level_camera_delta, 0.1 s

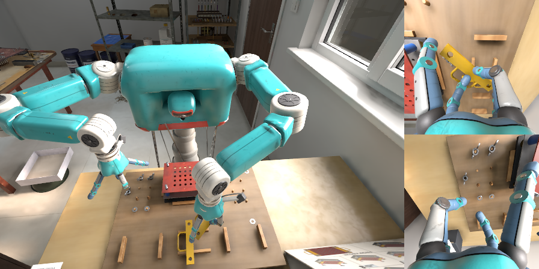R -260 529 355, 0 100 -1, 67 -1 -74, 28, tips 0 -21 123, 95 0 110, 0 20 123, -94 0 111. L 23 577 253, 0 100 -1, 78 -1 -63, 10, tips 0 12 121, 77 0 121, 0 -11 121, -75 0 122. Base. Camera 671, 0 67 74, 100 -1 0

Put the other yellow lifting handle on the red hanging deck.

R545501470498479501501t500500500i502500498m500501500r498500498 L503485528501547500490t500488493i500500500m500519488r500500500 B500500500
